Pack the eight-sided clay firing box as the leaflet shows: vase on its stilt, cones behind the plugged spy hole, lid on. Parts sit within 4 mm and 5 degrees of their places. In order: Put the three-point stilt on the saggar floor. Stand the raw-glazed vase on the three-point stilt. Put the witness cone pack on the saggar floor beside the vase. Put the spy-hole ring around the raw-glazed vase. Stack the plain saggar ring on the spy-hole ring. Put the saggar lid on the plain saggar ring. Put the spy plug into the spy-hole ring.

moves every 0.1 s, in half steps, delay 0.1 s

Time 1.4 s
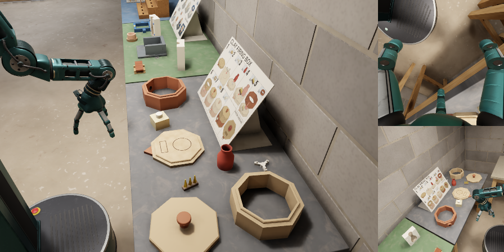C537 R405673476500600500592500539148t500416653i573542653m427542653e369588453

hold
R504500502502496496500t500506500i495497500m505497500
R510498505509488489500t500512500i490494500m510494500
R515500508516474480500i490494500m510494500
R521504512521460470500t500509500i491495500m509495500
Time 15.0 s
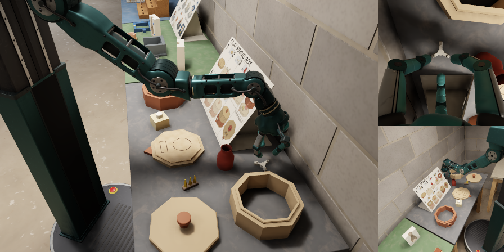C537 R560659425500600500406500533043t500470652i526515653m474515653e478600439

R500514500e500528500
hold
hold
hold
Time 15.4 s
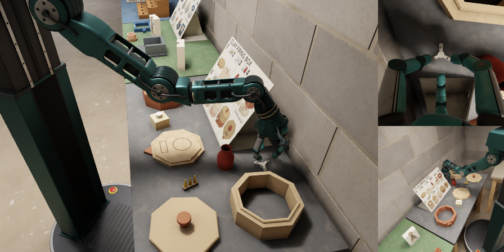C537 R560661425500600500406500533043t500470652i526515653m474515653e478604439

hold
R500520500
R498540498500500502500
R498554498
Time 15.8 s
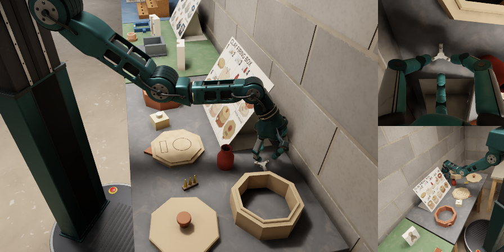C537 R560665425500600500406500533043t500470652i526515653m474515653e478603439

R500552498
R500542500
R500526500
R500514500
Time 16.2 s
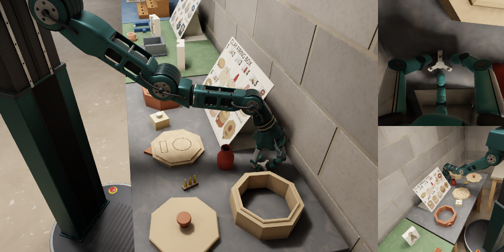C537 R560673425499600500406499533043t500470652i526515653m474515653e480601439

hold
hold
Rt500502500i498499500m502499500
Rt500504500i496498500m504498500
Rt500504500
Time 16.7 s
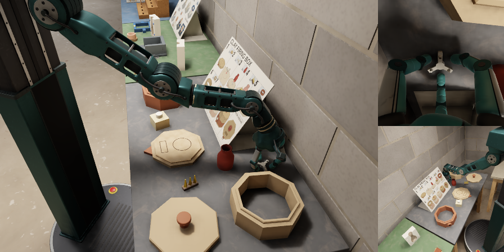C537 R560673425500600500406500533041t500472652i525514652m475514652e480601439

Rt500504500i496498500m504498500
Rt500504500i496498500m504498500
Rt500504500i496498500m504498500
Rt500504500i496498500m504498500
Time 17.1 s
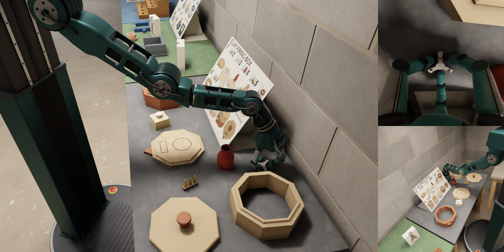C537 R560673425500600500406500533031t500477652i521512652m479512652e480601439

Rt500504500i496498500m504498500
Rt500504500i496498500m504498500
Rt500504500i496498500m504498500
Rt500504500i496498500m504498500
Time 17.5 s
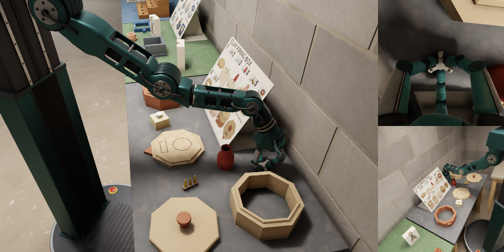C537 R560673425500600500406500533022t500482652i517510652m483510652e480601439

Rt500504500i496498500m504498500
Rt500504500i496498500m504498500
Rt500505500i496498500m504498500
Rt500501500i499500500m501500500
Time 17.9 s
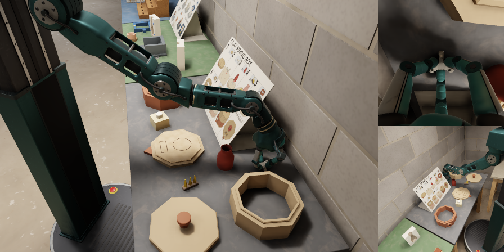C537 R560673425500600500406500533015t500485653i514508653m486508653e480601439

Rt500503498i496497497m505497497
Rt500506496i491495495m509495495
Rt500509496i489494494m512493494
Rt500508496m511494494
hold
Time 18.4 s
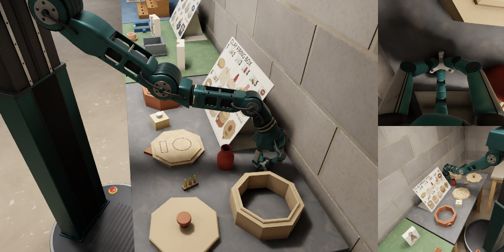C537 R560673425500600500406500533013t500486652i513508652m487508652e480601439

hold
R498492500
R498478500
R502462500
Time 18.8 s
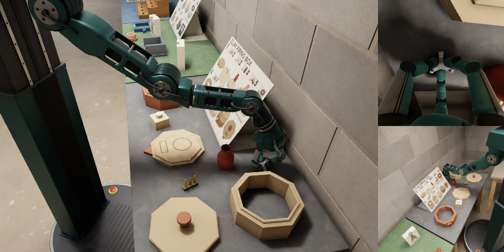C537 R560671425500600500406500533013t500486652i513508652m487508652e479602439

R500456500
R500462500
R500474500
R500488500
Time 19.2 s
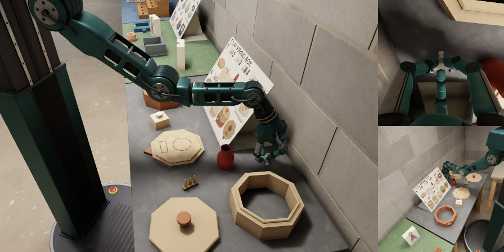C537 R560664425500600500406500533013t500486652i513508652m487508652e478603439

hold
hold
R500482500500502500500
R500462500500504500500
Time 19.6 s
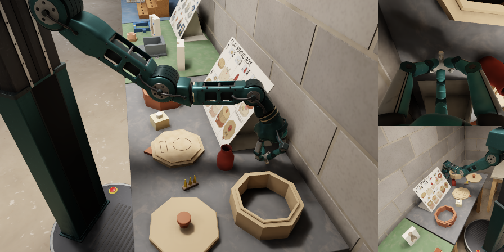C537 R560663425500600500406500534013t500486652i513508652m487508652e478603439

R498434500500506500500
R494414502500506502500
R482404503500508502500
R463408508500510500500
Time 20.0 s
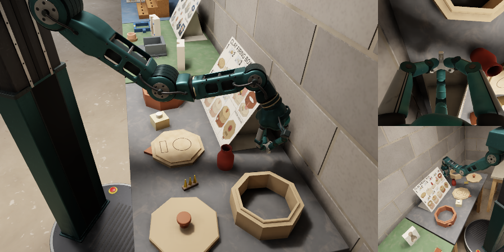C537 R559646425500600500407500538013t500486652i513508652m487508652e479603439

R433440514500514500500
R409476518500516502500
R397506519500518504500
R396522521500516502500
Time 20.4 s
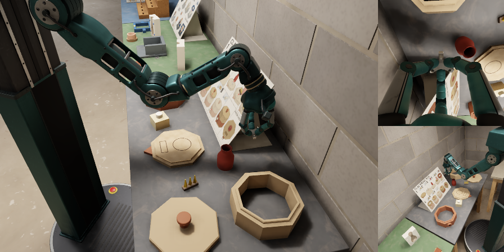C537 R542639428500600500412500548013t500486652i513508652m487508652e469613442

R398532521500516502500
R398534523500518502500
R398534525500518502500
R400536530500518502500
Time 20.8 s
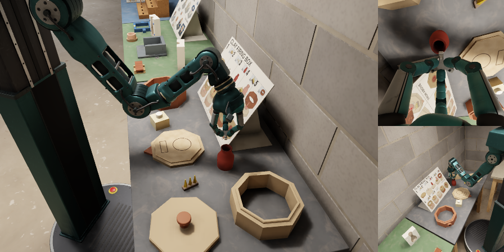C537 R522645433501600500418501558013t500486652i513508652m487508652e452625446

R402540532500520502500
R405542536500520502500
R411548542500520502500
R419550545500520502500
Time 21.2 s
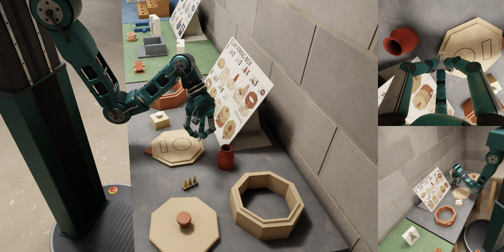C537 R502653441501600500427501569013t500486652i513508652m487508652e434632449

R431550540502518502500
R448548531502514502500
R469540520500510502500
R483532511500506502500
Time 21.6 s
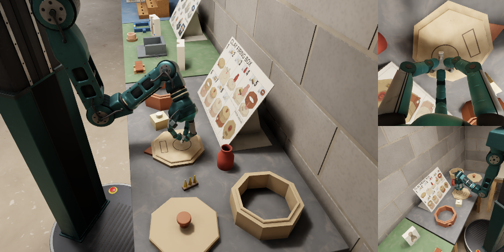C537 R491663448500600500435500576013t500486652i513508652m487508652e422635449

hold
R500506500
hold
R500500500
R500500500
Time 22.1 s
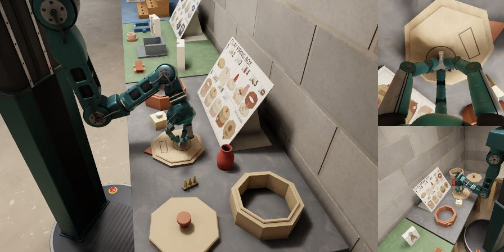C537 R490665448499600500436500577013t500486652i513508652m487508652e420635449

R500508500
R500516500500500498500
R500518500
R500514500
R500508500
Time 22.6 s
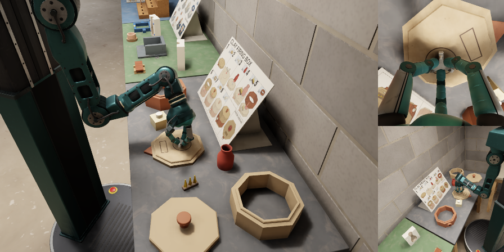C537 R490668448500600500436500577013t500486652i513508652m487508652e419635449

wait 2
Rt500506497i493495496m507495496
Rt500502499i497498499m503498499
Rt500499500i501500500m499500500
Rt500499500i501501500m499501500
Rt500498500i502501500m498501500
Rt500498500i502501500m498501500
Rt500493500i505503500m495503500
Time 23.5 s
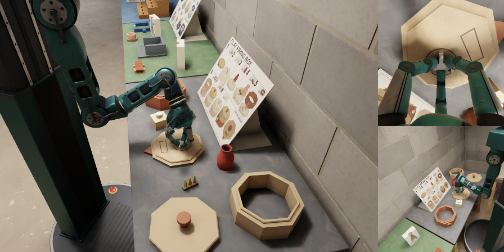C537 R490669448500600500436500577017t500484652i515509652m485509652e419635449

Rt500486500i512507500m488507500
Rt500481500i514508500m486508500
Rt500482500
Rt500491500i507504501m493504501
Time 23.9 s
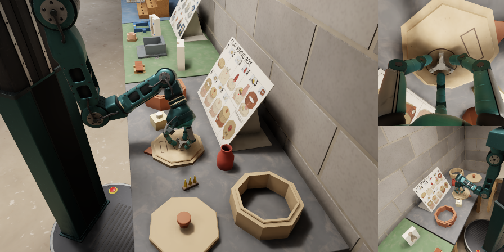C537 R490669448500600500436500577048t500465652i527515652m473516652e419635449

Rt500501501i505503501m496502501
Rt500505501m497502501
hold
Rt500502500i500500501m500500501
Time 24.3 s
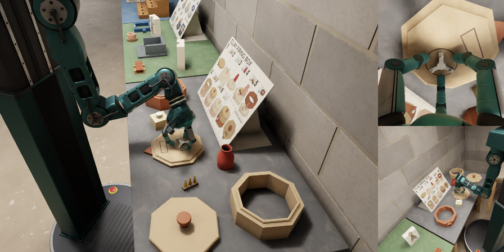C537 R490669448500600500436500577052t500467653i530518652m470518653e419635449

Rt500503499i497498499m504498499
Rt500507498i492495498m509495498
Rt500501500i498499500m502499500
hold
Rt500496501
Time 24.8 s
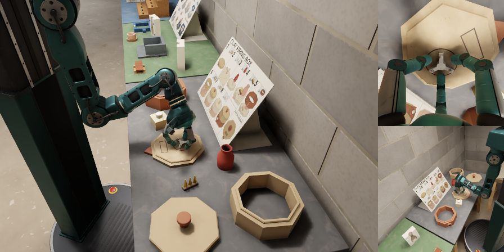C537 R490669448500600500436500577045t500469652i527515652m473515652e419635449

hold
Rt500498500m498501500
Ri502501501m498501501
Rm497501501
R500496500i503501501
R500484500t500501500e500482500
R502468500i501501500m499500500e498466500
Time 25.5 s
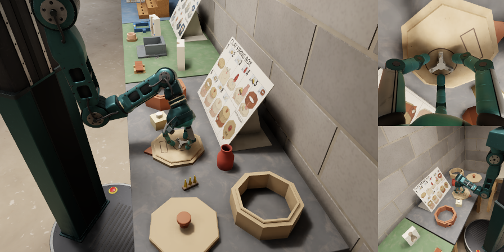C537 R490667448500600500436500577050t500467652i529517653m471517653e419634449

R502454500i499500500m501500500e500454500
R500446500m501499499e502454500
R500444500e504454500
R500450500e502456500
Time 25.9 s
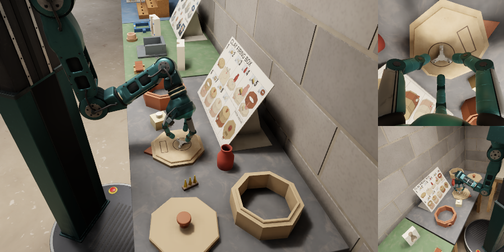C537 R490657448500600500436500577048t500468652i528516653m472516652e419624449

R500456500e500456500
R500456500e498456500
R500458500e498456500
R500458500e498456500
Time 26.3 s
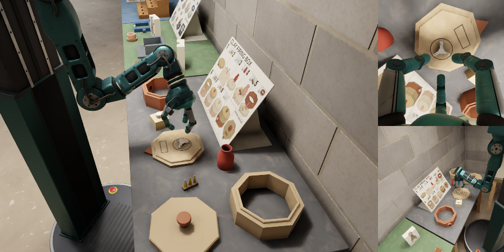C537 R490647448500600500436500577048t500468652i528516653m472516652e419615449

R500456500e500456500
R500454500e500456500
R500456500e500456500
R500458500e498456500
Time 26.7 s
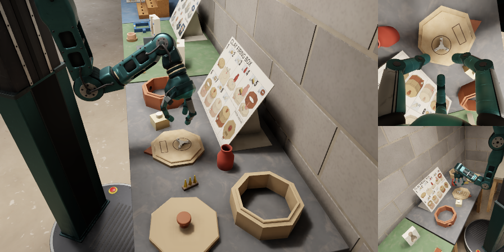C537 R490638448500600500436500577048t500468652i528516653m472516652e419606449

R500460500e498456500
R500468500e496456500
R500480500e494468500
hold
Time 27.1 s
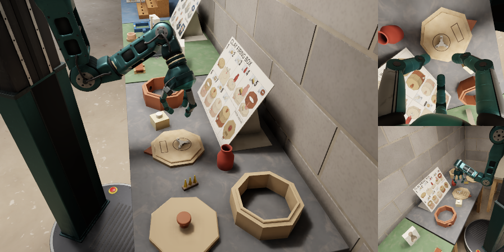C537 R490632448500600500436500577048t500468652i528516653m472516652e419598449

hold
R500498500
hold
hold
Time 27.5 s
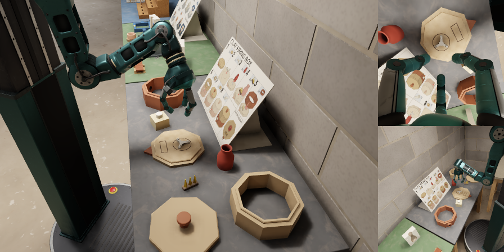C537 R490631448500600500436500577048t500468652i528516653m472516652e419597449

R515504491500494500500t500495500i504502499m496502500
R533510480500488500500t500490500i508505499m491505500
R556518468500480500500t500485500i513507500m487508500
R575524457500472500500t500488500i511506500
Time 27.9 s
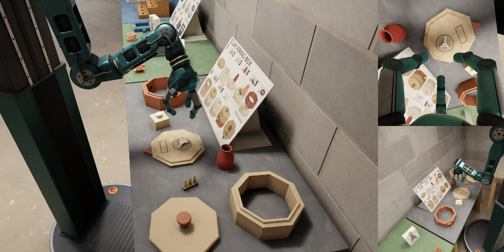C537 R497633445500600500430500571064t500459653i535520652m465520652e422597449

R587528452500468500500
R589528450500468498500
R590530448500468498500
R585534449500468498500
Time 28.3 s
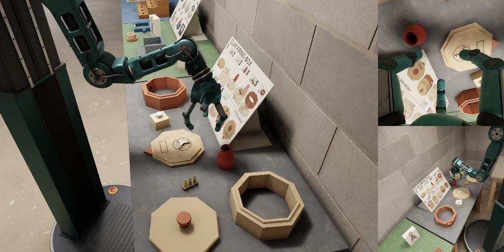C537 R514640434499600501416499554079t500452652i541524652m459524652e435594446

R575536457500472498500
R560536466500476498500
R537532478500484498500
R519524489498490498500
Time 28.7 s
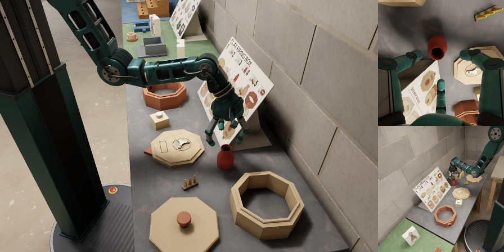C537 R527647427499600501408499539079t500452652i542524652m459524652e446591443

R506514496
hold
R500500500500500498500
hold
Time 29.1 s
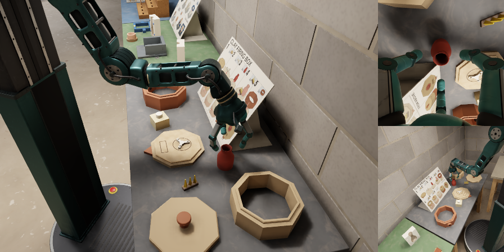C537 R528649426500600500407500537079t500452652i542524652m459524652e446590442

R500504500
R500516498
R498532498
R498550498
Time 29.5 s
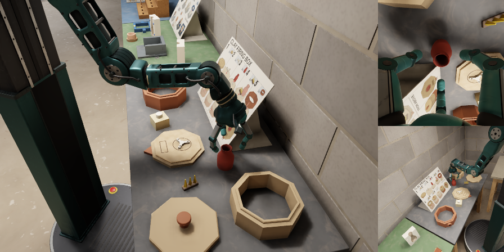C537 R528652426500600500407500537079t500452652i542524652m459524652e446590442

R500562498
R500558500
R500548500
R500534500
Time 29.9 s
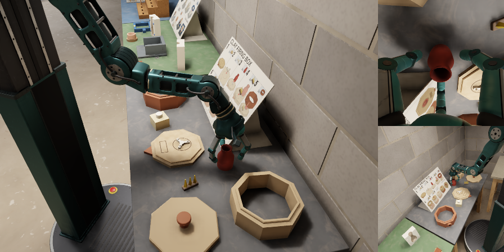C537 R528664426500600500407500537079t500452652i542524652m459524652e448589442

R500522500
hold
hold
R500500500
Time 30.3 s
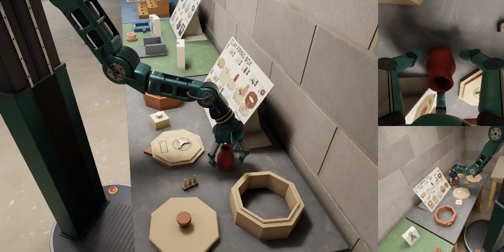C537 R528666426500600500407500537079t500452652i542524652m459524652e449589442

hold
Rt500503500i498499500m502499500
Rt500505500i496498500m504498500
Rt500505500
Rt500505500i496498500m504498500
Rt500505500i496498500m504498500
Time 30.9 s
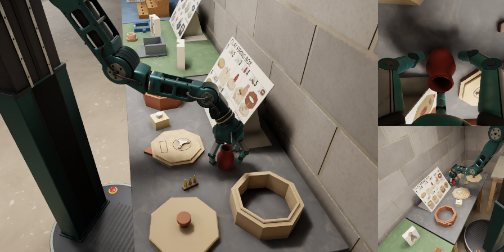C537 R528666426500600500407500537071t500457653i538522652m462522652e449589442

Rt500505500i496498500m504498500
Rt500505500i496498500m504498500
Rt500505500i496498500m504498500
Rt500505500i496498500m504498500
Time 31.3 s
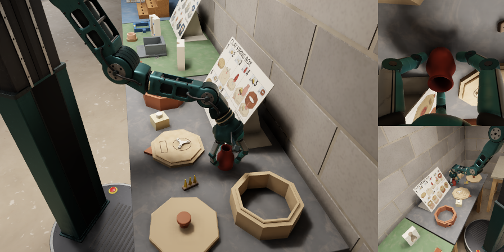C537 R528666426500600500407500537060t500463653i534520652m466519652e449589442

Rt500505500i496498500m504498500
Rt500505500i496498500m504498500
Rt500500499i496498500m501500500
Rt500499500i496498500
